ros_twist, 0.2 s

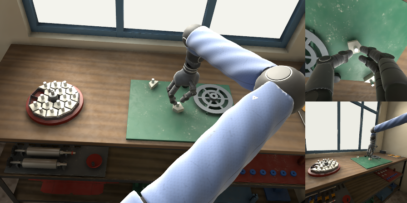R 850 -429 77, -4 11 -99, -28 95 12, 17, tips 0 -21 177, 15 19 178, -15 19 178. Base. Camera -4 -320 986, 67 1 -74, 9 -99 7

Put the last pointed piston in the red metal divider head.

twist: {linear: {x: -0.002, y: 0.000, z: -0.049}, angular: {x: 0.00, y: 0.00, z: 0.00}}
gripper: {position: 0.009}
thumb: {thumb_x: 0.000, thumb_y: 0.016, thumb_z: 0.000}
index: {index_x: 0.000, index_y: -0.015, index_z: -0.001}
middle: {middle_x: 0.000, middle_y: -0.013, middle_z: -0.001}
cmd_vel: {linear: {x: 0.000, y: 0.000}, angular: {z: 0.00}}
